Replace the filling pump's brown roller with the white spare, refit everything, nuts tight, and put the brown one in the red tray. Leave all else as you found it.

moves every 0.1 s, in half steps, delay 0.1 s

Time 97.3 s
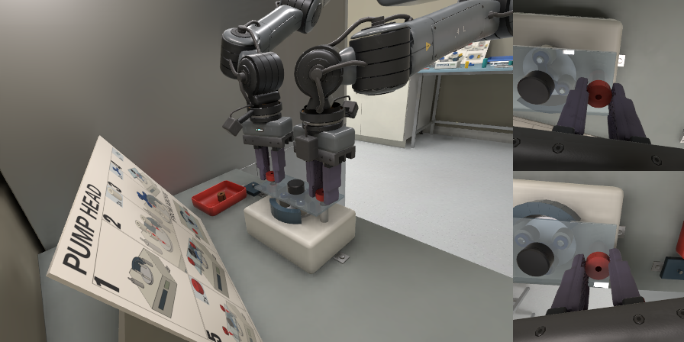C524 R501563381500600500425500566026e531478450 L523563356500600500545500411026e603495382

R500500500500616500500e508532515 L500500500498618500500
R500500500500616500500 L500500500498616500500
R500500500500618500500 L500500500498616500500
R500500500500618500500 L500500500498616500500
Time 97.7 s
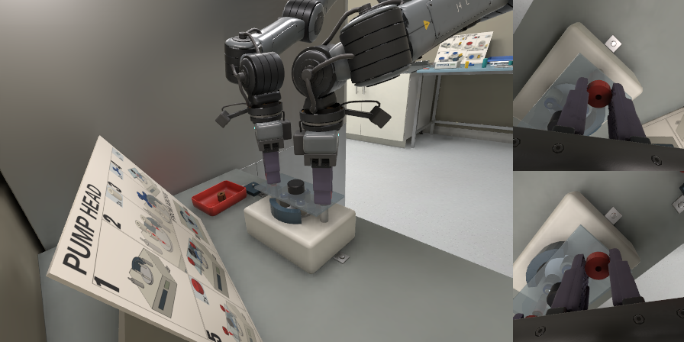C524 R501563381500600500504500600026e533484454 L523563356500600500459500409026e599485376

R500500500500616500500 L500500500498616500500
R500500500500616500500 L500500500498616500500
R500500500500616500500 L500500500498618500500
R500500502500616500500 L500500500498618500500
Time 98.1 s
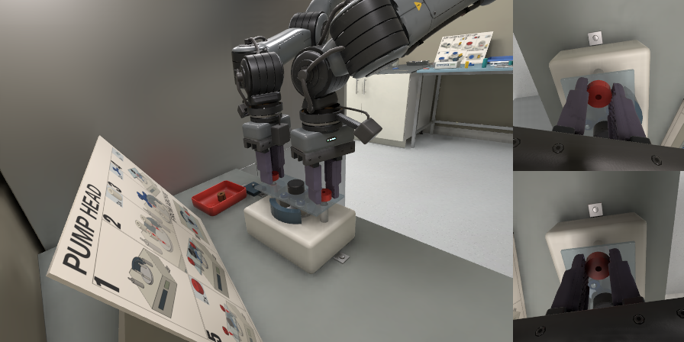C524 R501563381500600500580500560026e537492456 L523563356500600500403500474026e596478375

R500500502500616500500 L500500500500616500500
R500500502500616500500 L500500500500616500500
R500500502500618500500 L500500500500618500500
R500500502500616500500 L500500500500618500500
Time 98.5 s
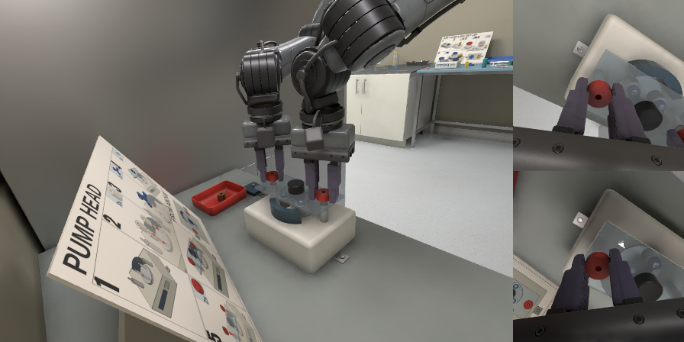C524 R501563381500600500599500487026e544498458 L523563356500600500413500549026e593474375

R500500502500616500500 L500500500500616502500e505504497
R500500500500616500510 L500500500500616502510e505504495
R500500500500616500509 L500500500500616500509e498498500
R500500500500608500500 L498500500500608500500
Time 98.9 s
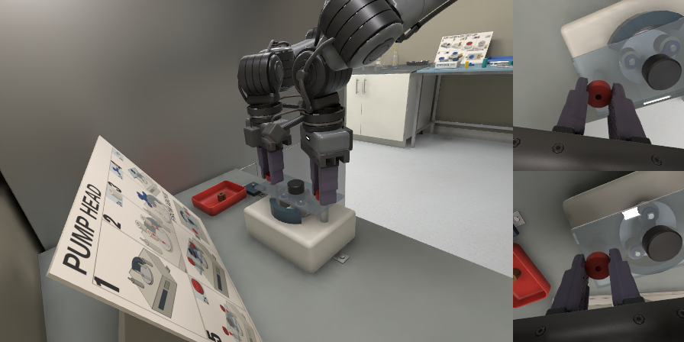C524 R501564381500600500542500409026e548501458 L523563356500600500495500600026e593473376

R500500500500566500500 L498500500500568500500
R500500500500522500500 L500500500500524500500
hold
hold
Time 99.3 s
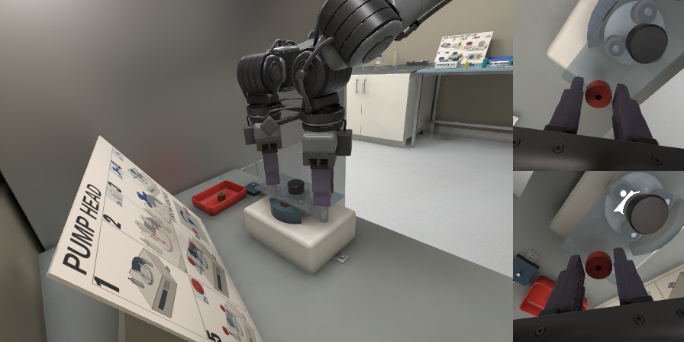C524 R501563382500600500502500400035e550501457 L523563356500600500536500593035e592472376

hold
hold
R500500500500450500500 L498500500500450500500e509512495
R500500500500400500500 L500500500500402500500
R500500502500384500500 L502500500500384500500
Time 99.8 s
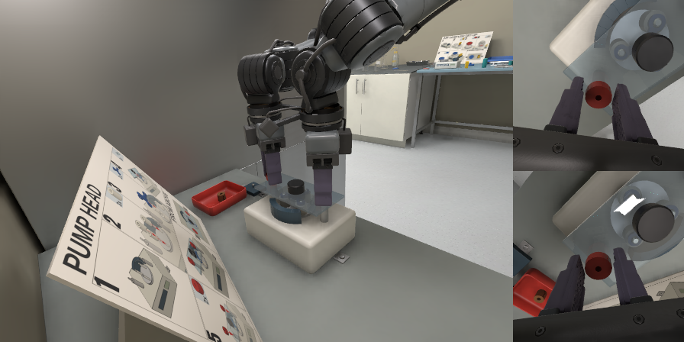C524 R501563381500600500517500401035e550501457 L523563356500600500521500598035e592473376

R500500500500384500500 L500500502500384500500
R500500500500386500500 L498500502500384500500
R500500500500384498500 L498500500500384500500
R500500500500384498500 L500500500500384500500
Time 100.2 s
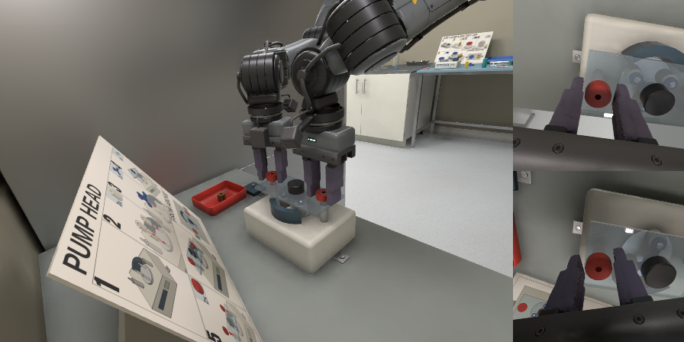C524 R501564382500600501592501461035e546500459 L523563356500600500430500571035e595476375

R498500500500384500500 L500500500500382500500
R500500500500384500500 L500500500500382500500
R500500500500384498500 L500500500500384500500
R500500500500386498500 L500500498500384500500
